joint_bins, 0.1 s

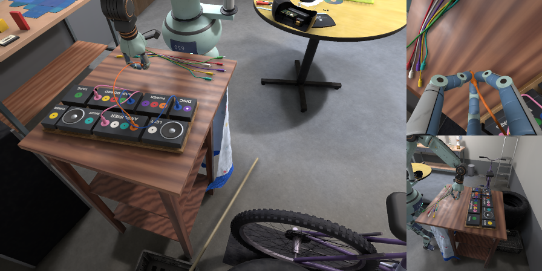R joints 0 25 95 -4 63 -5, 445 -16 938, -23 -5 -97, 97 12 -23, 6, tips 0 -13 145, 9 4 145, -9 5 146. Torso joints 245. Base. Camera 1146 456 1478, -60 -21 -77, -27 96 -5

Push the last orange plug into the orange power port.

125 125 125 128 127 147 3 128 129 127 127 127 127 129 128 127 128 128 128 128
